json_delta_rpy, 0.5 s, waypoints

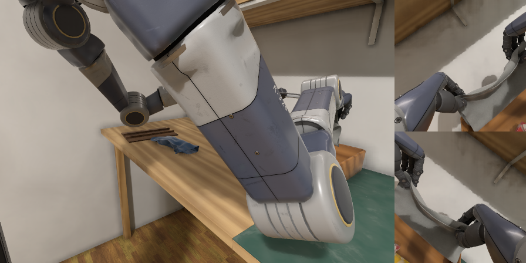R 723 -106 939, 60 15 -79, 76 19 62, 0, tips 16 40 123, 22 55 125, 4 55 125, -13 50 122, -28 52 109. L 725 84 954, 60 -15 -79, -76 19 -62, 0, tips 16 -38 126, 22 -53 126, 4 -51 127, -13 -47 122, -28 -49 109. Base. Camera 35 -390 1070, 56 78 -27, 81 -58 1

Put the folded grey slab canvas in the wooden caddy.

{"right": {"position": {"x": 88.2, "y": -0.1, "z": -67.7}, "rotation": {"roll": -0.5, "pitch": 2.3, "yaw": -0.1}, "thumb": {"thumb_x": 0.1, "thumb_y": 8.5, "thumb_z": -3.2}, "index": {"index_x": -0.7, "index_y": -6.6, "index_z": -2.3}, "middle": {"middle_x": 0.3, "middle_y": -1.6, "middle_z": -1.0}, "ring": {"ring_x": 0.0, "ring_y": 0.4, "ring_z": -0.5}, "little": {"little_x": 0.0, "little_y": -0.1, "little_z": 0.0}}, "left": {"position": {"x": 96.0, "y": -0.5, "z": -57.9}, "rotation": {"roll": 0.3, "pitch": 2.1, "yaw": -0.1}, "thumb": {"thumb_x": 0.8, "thumb_y": -19.2, "thumb_z": -6.7}, "index": {"index_x": -1.2, "index_y": 10.0, "index_z": -3.6}, "middle": {"middle_x": -0.2, "middle_y": 6.1, "middle_z": -2.9}, "ring": {"ring_x": 0.0, "ring_y": 0.1, "ring_z": 0.0}, "little": {"little_x": 0.1, "little_y": -0.9, "little_z": 0.0}}, "base": {"forward": -0.1, "left": 0.0, "turn_left": 0.0}}
